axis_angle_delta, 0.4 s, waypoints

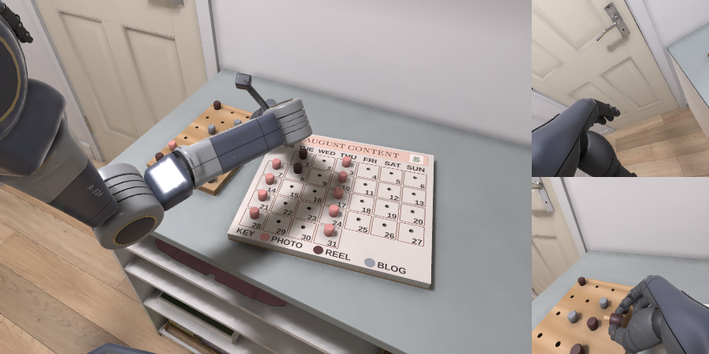R 583 -271 820, 16 66 -73, 97 -22 1, 6, tips 15 33 124, 15 62 125, 7 44 64, -10 42 57, -22 41 52. L 514 207 1006, 0 0 -100, -100 0 0, 96, tips 15 12 123, 21 -106 124, 4 -106 125, -13 -107 122, -28 -104 102. Base. Camera -80 -486 1353, 69 18 -70, 23 -97 -3

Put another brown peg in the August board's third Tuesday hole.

right position: -1.2 -1.2 2.1; rotation: -0.95 -0.11 0.30 9.3; gripper: 0.0; thumb: 0.1 0.7 -0.2; index: 0.1 -0.7 -0.2; middle: 0.0 0.0 0.0; ring: 0.0 -0.1 0.0; little: 0.0 0.0 0.0
left position: 0.0 0.0 0.0
